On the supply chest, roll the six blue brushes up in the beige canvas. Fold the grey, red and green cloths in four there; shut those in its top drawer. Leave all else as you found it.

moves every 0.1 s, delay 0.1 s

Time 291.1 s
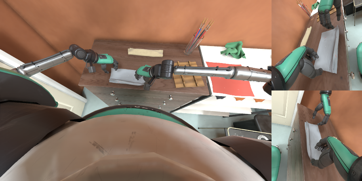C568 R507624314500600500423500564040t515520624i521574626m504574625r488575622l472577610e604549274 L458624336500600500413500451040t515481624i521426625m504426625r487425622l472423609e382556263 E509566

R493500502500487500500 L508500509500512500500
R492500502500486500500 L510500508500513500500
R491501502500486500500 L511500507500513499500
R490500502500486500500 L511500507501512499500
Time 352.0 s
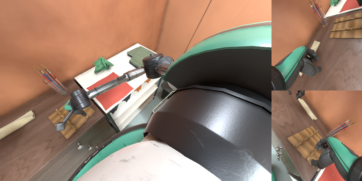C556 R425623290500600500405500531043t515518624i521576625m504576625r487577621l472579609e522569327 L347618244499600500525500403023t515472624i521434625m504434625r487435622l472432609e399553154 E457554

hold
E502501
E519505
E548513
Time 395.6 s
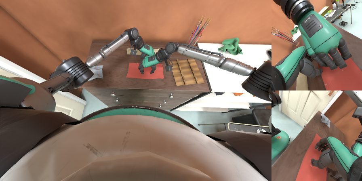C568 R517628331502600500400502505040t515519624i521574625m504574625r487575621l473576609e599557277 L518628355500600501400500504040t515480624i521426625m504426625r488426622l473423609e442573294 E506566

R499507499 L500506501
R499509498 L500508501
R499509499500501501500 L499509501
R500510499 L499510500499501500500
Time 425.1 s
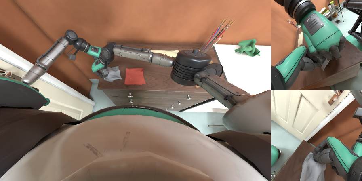C568 R446626323505600500400505499000t515537624i521550625m504548625r488547622l473549609e542560291 L444625347505600500400505498000t513459625i521451625m504451625r487450621l473449609e396570271 E506566

R500498500500500500500 Lt502495499
Lm500501500
Lt502496499
Lt502497499
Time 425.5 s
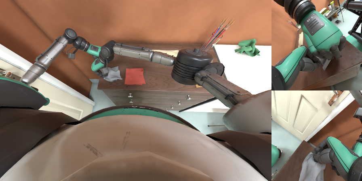C568 R446625323505600500400505498000t515537624i521550625m504548625r488547622l473549609e542559292 L444624347505600500400505498000t513459625i521452625m504450626r487449621l472447610e396570271 E506566

hold
Li501497501
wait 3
Li500499500
hold
hold
Lt501498499
hold
Lt501497499
hold
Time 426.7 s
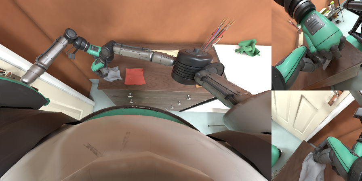C568 R446625323505600500400505498000t515537624i521550625m504548625r488547622l473549609e542559292 L444624347505600500400505498000t513460624i522451625m504450625r487449621l472447610e396570271 E506566

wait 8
Li501497501
hold
Lt501497499
Li500498500
hold
Lt501497499
hold
Lt501496499
hold
hold
hold
Lt501497499
hold
hold
hold
Lt501496499
hold
hold
Lt501497499
hold
hold
hold
Lt501496499
hold
hold
hold
L498501499500498500500t501499500i501493502m500498500r500498501l500498500
L496502499500496500500t501508500i501487502m500491500r500490501l500493500
L494502499500496499500t501518500i502479501m500482500r500483501l500486500
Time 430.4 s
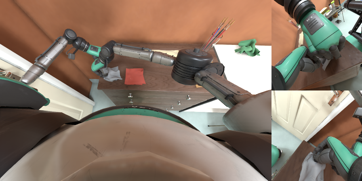C568 R446625323505600500400505498000t515537624i521550625m504548625r488547622l473549609e542559292 L443625347505600500400505496000t513461624i522447626m504447625r487446622l472445610e395570270 E506566

L494502499500496499500t500520500i500479500r500481500l500484500
L494502499500496499500t500513500i499486499m500487500r500488499l500489500
L495502499500497499500i499493499r500494499l500491499
L497501500500498500500t501501500
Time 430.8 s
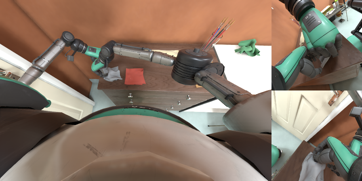C568 R446625323505600500400505498000t515537624i521550625m504548625r488547622l473549609e542559292 L441625347507600500401507491035t514479624i522428627m504430625r487428622l472429610e394570268 E506566

Li500500499l500497500
hold
Lt501499500i499501499
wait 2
L500501499
L500503498
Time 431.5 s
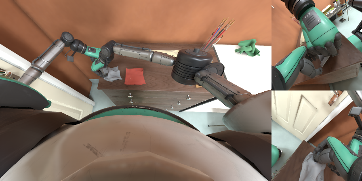C568 R446625323505600500400505498000t515537624i521550625m504548625r488547622l473549609e542559292 L441626347506600500401506489036t515479624i521428625m504428625r487427621l472425609e394570267 E506566

L499505498500500499500
L499505498
L499505499
L500505499
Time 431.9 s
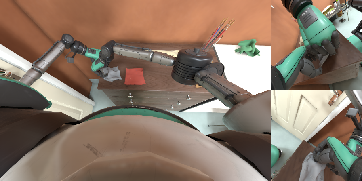C568 R446625323505600500400505498000t515537624i521550625m504548625r488547622l473549609e542559292 L440628346507600500401507490036t515479624i521428625m504428625r487427621l472425609e394570267 E506566

L500505498
L500505498501500499500
L500505499
L500505499
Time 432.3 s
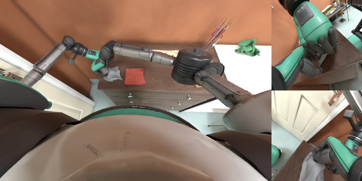C568 R446625323505600500400505498000t515537624i521550625m504548625r488547622l473549609e542559292 L440630346508600501401508490036t515478624i521428625m504428625r487427621l472425609e394571266 E506566

L500505499
L500506498
L501506498
L501505499
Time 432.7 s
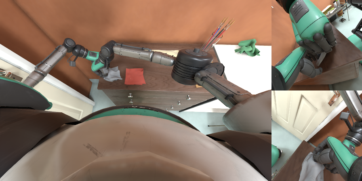C568 R446625323505600500400505498000t515537624i521550625m504548625r488547622l473549609e542559292 L440632345508600501401508490036t515479624i521428625m504428625r487427621l472425609e395572266 E506566

L500505500
L500504500
L500502499
hold
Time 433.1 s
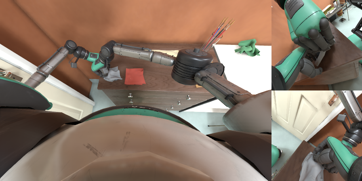C568 R446625323505600500400505498000t515537624i521550625m504548625r488547622l473549609e542559292 L440635345508600501401508490036t515478624i521428625m504428625r487427621l472425609e395573266 E506566

hold
hold
Lt500498500m500502500r500501500l500501500
Lt500495500i500504500m500505500r500505500l500504500
Lm500505500l500504500
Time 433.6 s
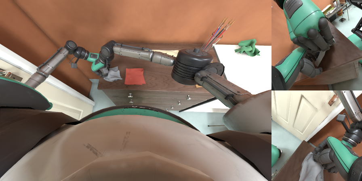C568 R446625323505600500400505498000t515537624i521550625m504548625r488547622l473549609e542559292 L440635345508600501401508490034t515477624i521428625m504429625r487428621l472426609e395573265 E506566

Lt500496500i500504500m500505500r500505500l500505500
Lt500496500i500504500m500505500r500505500l500505500
Lt500496500i500504500m500505500r500505500l500505500
Lt500496500i500504500m500505500r500505500l500506500
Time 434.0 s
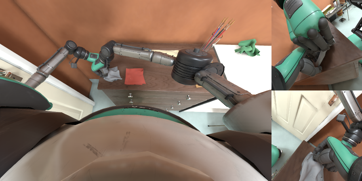C568 R446625323505600500400505498000t515537624i521550625m504548625r488547622l473549609e542559292 L440635345508600501401508490022t515472624i521433625m504436625r487435621l472432609e395573265 E506566

Lt500496500i500504500m500505500r500505500l500506500
Lt500496500i500504500m500505500r500505500l501506500
Lt500496500i500504500m500505500r500505500l501506500
Lt500496500i500504500m500506500r500505500l500506500
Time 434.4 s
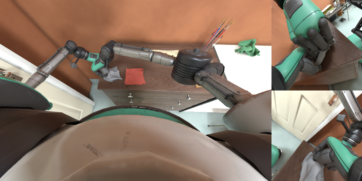C568 R446625323505600500400505498000t515537624i521550625m504548625r488547622l473549609e542559292 L440635345508600501401508490012t515467624i521438625m504442626r487441621l472440610e395573265 E506566

Lt500496500i500504500m500506500r500505500l500506500
Lt499495500i500504500m500506500r500505500l500506500
Lt499495500i500505500m500506500r500505500l500506500
Lt500495500i500505500m500505500r500505500
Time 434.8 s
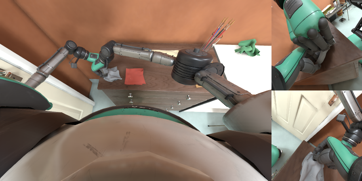C568 R446625323505600500400505498000t515537624i521550625m504548625r488547622l473549609e542559292 L440635345508600501401508490002t515463625i521442626m504449626r487447622l472447610e395573265 E506566

Lt500493500i500506500m500504499r500505500
Lt500494499i500507499
Lt500496498i500509498
Lt500492497i500505498m500503498
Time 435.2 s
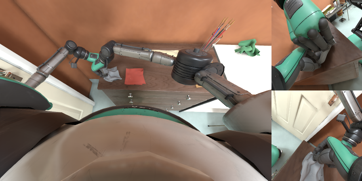C568 R446625323505600500400505498000t515537624i521550625m504549625r488547622l473549609e542559292 L440635345508600501401508490000t515463626i521445627m504451627r487453622l472451610e395573265 E506566

Lt500487496i499507497m500504498
Lt501483495i499508497m501505498
hold
hold
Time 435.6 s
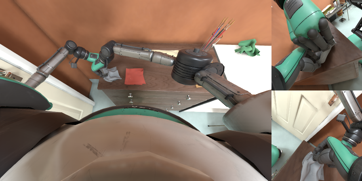C568 R446625323505600500400505498000t515537624i521550625m504549625r488547622l473549609e542559292 L440635345508600501401508489000t516461625i522445627m504452626r487453622l472451610e395573265 E506566

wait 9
L502498501500501500500
R500499500 L503495502500502501500
R500499500500501500500 L504493503500502501500
R500498500 L505491503500502501500
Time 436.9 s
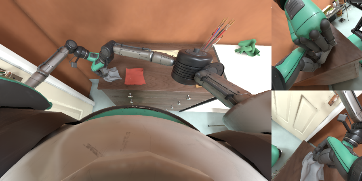C568 R446625323505600500400505498000t515537624i521550625m504549625r488547622l473549609e542559292 L441634345508600501401508491000t516461625i522446627m504452626r487453622l472451610e395572266 E506566

R501498500 L506490502499503500500
R502497499500501500500 L506489503500503500500
R502497499 L507488503500503501500
R502497500500501500500 L508488502500503501500
